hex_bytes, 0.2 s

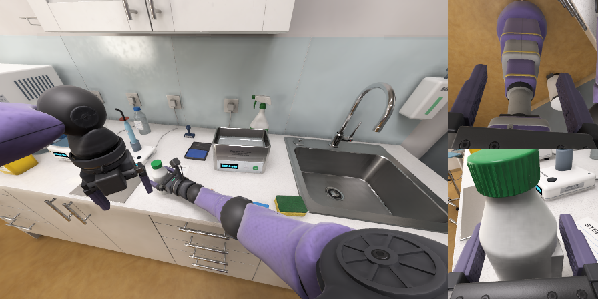R -250 423 397, -88 0 47, 47 0 88, 68. L -196 258 188, 0 100 0, 86 0 51, 68. Camera 500, 0 60 80, 100 0 0

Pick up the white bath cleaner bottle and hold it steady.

8008008008008008000007FC7FD7FB800800800000
